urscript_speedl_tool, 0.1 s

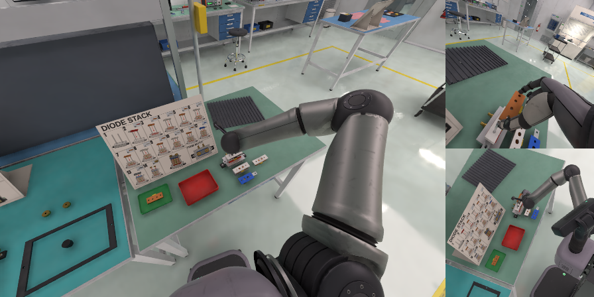R 66 518 437, -23 89 40, 87 0 50, 42, tips 13 1 105, 13 74 106, 6 37 53, -9 36 47. Base. Head -18 52. Camera 672, 0 79 61, 100 0 0

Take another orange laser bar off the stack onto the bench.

speedl(in_tool([-0.108, 0.167, -0.003, 0.00, 0.00, 0.00]), a=5)
rq_move(170)
set_thumb([0.000, 0.000, 0.000])
set_index([0.000, 0.000, 0.000])
set_middle([0.000, 0.000, 0.000])
set_ring([0.000, 0.000, 0.000])
set_base([0.000, 0.000, 0.00])
set_head([0.00, 0.00])
